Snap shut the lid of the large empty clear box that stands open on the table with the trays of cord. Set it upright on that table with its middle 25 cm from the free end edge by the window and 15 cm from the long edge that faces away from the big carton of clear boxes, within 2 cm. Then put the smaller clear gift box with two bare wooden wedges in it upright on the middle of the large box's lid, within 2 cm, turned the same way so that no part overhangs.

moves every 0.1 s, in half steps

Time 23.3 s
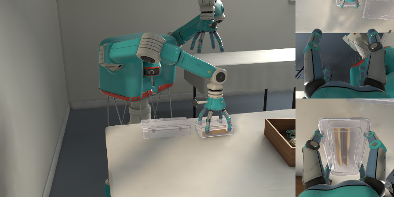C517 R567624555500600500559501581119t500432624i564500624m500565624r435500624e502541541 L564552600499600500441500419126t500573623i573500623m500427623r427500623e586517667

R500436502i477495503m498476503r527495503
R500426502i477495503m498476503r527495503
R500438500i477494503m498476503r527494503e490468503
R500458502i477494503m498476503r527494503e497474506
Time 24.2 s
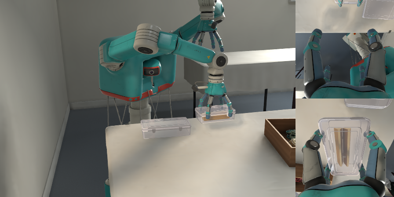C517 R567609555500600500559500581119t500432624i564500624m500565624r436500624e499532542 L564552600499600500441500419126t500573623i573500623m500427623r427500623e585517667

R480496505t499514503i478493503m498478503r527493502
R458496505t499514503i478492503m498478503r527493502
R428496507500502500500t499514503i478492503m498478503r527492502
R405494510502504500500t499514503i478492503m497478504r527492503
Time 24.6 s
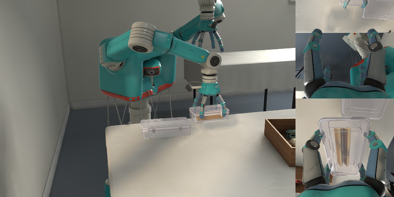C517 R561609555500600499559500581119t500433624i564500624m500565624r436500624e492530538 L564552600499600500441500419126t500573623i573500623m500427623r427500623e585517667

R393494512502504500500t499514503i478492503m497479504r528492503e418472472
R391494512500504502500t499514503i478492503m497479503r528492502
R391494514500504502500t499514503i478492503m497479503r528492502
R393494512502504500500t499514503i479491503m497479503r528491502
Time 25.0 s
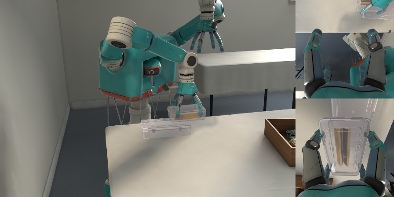C517 R538609557500600500561500579119t500433624i564500624m500565624r436500624e473525533 L564552600499600500441500419126t500573623i573500623m500427623r427500623e585517667

R403496510502504500500t499514503i479491502m497480503r528491502
R417498511500504502500t499514503i479491502m497480503r528491502e433494494
R445512509t499514503i479491502m497480503r528491502
R470526506t499514503i479491503m497480504r528491502
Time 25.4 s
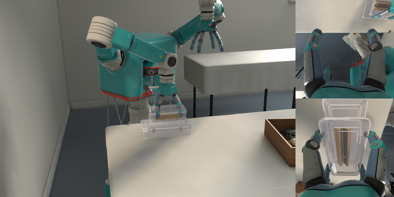C517 R518610560500600500563500577119t500433624i564500624m500566624r436500624e459524531 L564552600499600500441500419126t500573623i573500623m500427623r427500623e585517667

R486526502t499514503i479490503m497480504r528491502
R496518501t499514503i479490503m497481504r528490502
Rt499515503i479490503m497481504r528490502
R498502500t499512503i479490503m497481503r528490502
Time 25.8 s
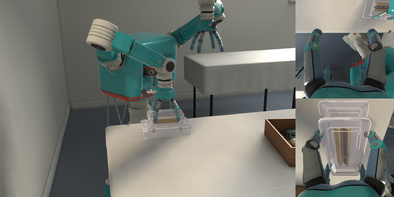C517 R516614560500600500563500577120t500433624i565500624m500566624r436500624e459526530 L564552600499600500441500419126t500573623i573500623m500427623r427500623e585517667

Rt499512503i479490503m497481503r528490502
Rt499512503i479490503m497481503r528490502
Rt499510503i484497503m498486503r521497503
Rt500503501i495498502m499495502r507497502
Rt500499500i501500500m500501500r499500500
Rt500499500i502500500m500502500r499500500
Rt500498501i502500501m500502501r498500501
Rt500497500i503500501m500503501r498500501
Rt500494498i507500499m500506499r493500499
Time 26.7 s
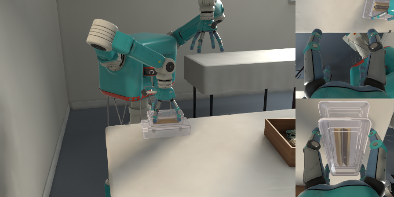C517 R516614560500600500563501577126t500427623i571500623m500572623r430500623e459526530 L564552600499600500441500419126t500573623i573500623m500427623r427500623e585517667

Rt500495498i507500498m500506498r492500498
Rt500496497i506500497m500505497r493500497
R500498500t500500499i502500498r497500498
Ri499500500m500499500r501500500
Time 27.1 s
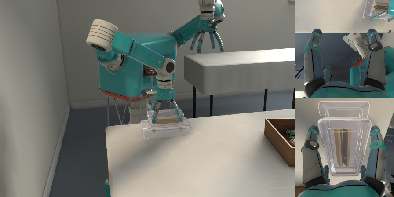C517 R516615560500600500563500577126t500422621i577500621m500578621r422500621e459526530 L564552600499600500441500419126t500573623i573500623m500427623r427500623e585517667

Rt500502501
R498494500t500498499i502500499m500501499r498500499
R498482500t500493495i507500495m500507495r493500495
R500466502
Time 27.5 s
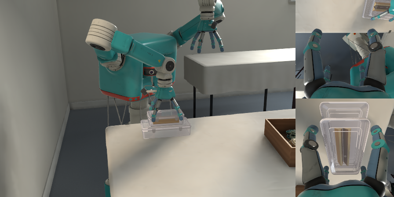C517 R516612559500600500564500577126t500419618i580500619m500580619r420500619e458526530 L564552600499600500441500419126t500573623i573500623m500427623r427500623e585517667

R500440502t500495497
R500418500i503500498
R500408500m500501500e468468514
R500408500e472468516
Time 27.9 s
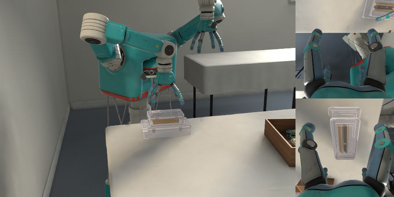C517 R516598559500600500564500577126t500416616i583500616m500584616r416500616e452521532 L564552600499600500441500419126t500573623i573500623m500427623r427500623e585517667

R500416502e477474513
R498430502e483482510
R498448500e489488507
R500466500
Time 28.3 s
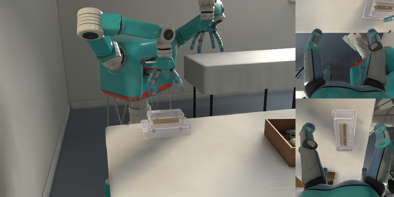C517 R516582560500600500563500577126t500416616i584500616m500584617r416500616e449516535 L564552600499600500441500419126t500573623i573500623m500427623r427500623e585517667

R500482500
hold
hold
hold
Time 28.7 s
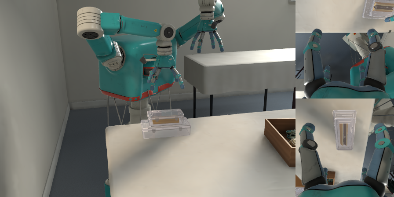C517 R516581559500600500563500577126t500416616i584500616m500584617r416500616e448516535 L564552600499600500441500419126t500573623i573500623m500427623r427500623e585517667

hold
hold
hold
hold
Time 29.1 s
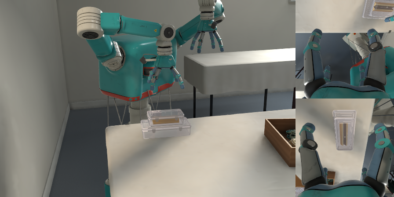C517 R516581559499600500563500577126t500416616i584500616m500584617r416500616e448516535 L564552600499600500441500419126t500573623i573500623m500427623r427500623e585517667

done
